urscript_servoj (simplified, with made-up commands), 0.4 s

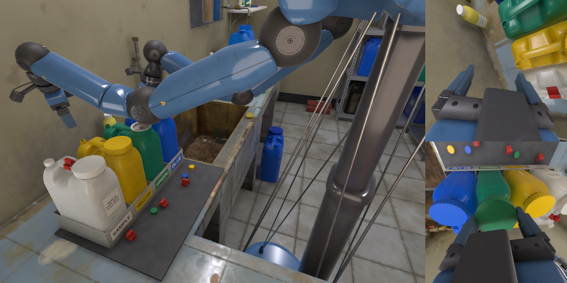R joints -40 45 78 -1 -108 -163, 547 162 668, 21 18 -96, -39 92 8, 85. L joints 21 55 60 23 -101 -127, 721 347 703, 34 -26 -90, -84 34 -42, 94. Torso joints 826. Base. Camera -90 670 1039, 48 -70 -53, -83 -56 -1
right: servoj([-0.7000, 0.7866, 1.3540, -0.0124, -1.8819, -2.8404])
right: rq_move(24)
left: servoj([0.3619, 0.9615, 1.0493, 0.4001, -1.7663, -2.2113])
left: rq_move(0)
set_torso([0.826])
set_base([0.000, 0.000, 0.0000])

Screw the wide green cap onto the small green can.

right: servoj([-0.6997, 0.8007, 1.3234, -0.0137, -1.8823, -2.8408])
right: rq_move(49)
set_base([0.000, 0.000, 0.0001])
